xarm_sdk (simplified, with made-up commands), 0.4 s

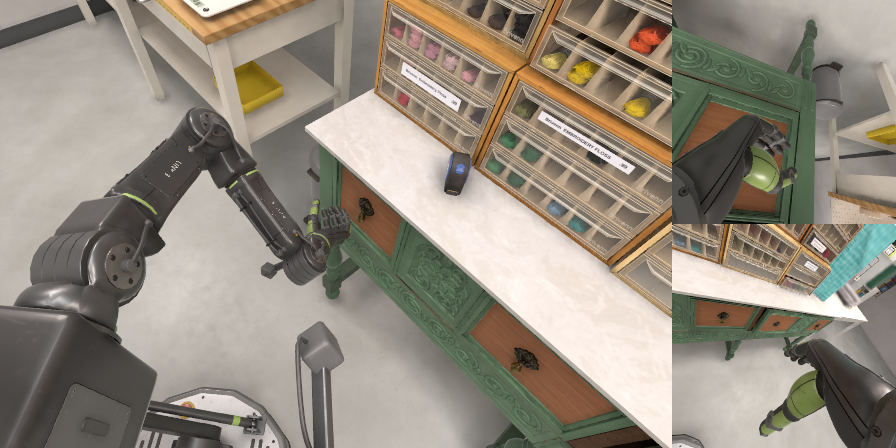R 427 10 448, 0 0 -100, 100 0 0, 96, tips 15 -12 123, 21 106 124, 4 106 125, -13 107 122, -28 104 102. L 288 566 122, -16 99 0, -52 -8 85, 28, tips 15 -25 124, 21 -68 125, 4 -68 126, -12 -69 122, -28 -71 109. Camera 354 13 892, -3 56 -83, 100 8 2
right.set_servo_cartesian([426.6, 9.7, 448.3, -180.0, 0.1, 90.0])
right.set_gripper_position(850)
right.move_thumb(14.9, -12.0, 123.1)
right.move_index(21.1, 105.6, 124.2)
right.move_middle(3.9, 106.3, 125.3)
right.move_ring(-12.6, 106.7, 121.6)
right.move_little(-28.2, 104.3, 102.2)
left.set_servo_cartesian([288.3, 566.3, 122.3, 90.2, 31.5, -170.8])
left.set_gripper_position(246)
left.move_thumb(14.7, -25.3, 124.4)
left.move_index(21.0, -68.0, 125.2)
left.move_middle(4.1, -68.3, 125.7)
left.move_ring(-12.5, -68.8, 121.7)
left.move_little(-27.5, -70.9, 109.2)

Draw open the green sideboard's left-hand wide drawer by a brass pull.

right.set_servo_cartesian([426.6, 10.0, 448.2, -180.0, 0.0, 90.0])
left.set_servo_cartesian([321.7, 557.7, 86.0, 70.7, 13.5, -206.5])
left.set_gripper_position(250)
left.move_thumb(14.3, -25.3, 124.2)
left.move_index(21.0, -68.2, 125.3)
left.move_middle(4.1, -68.2, 125.7)
left.move_ring(-12.5, -68.7, 121.7)
left.move_little(-27.6, -70.7, 109.1)
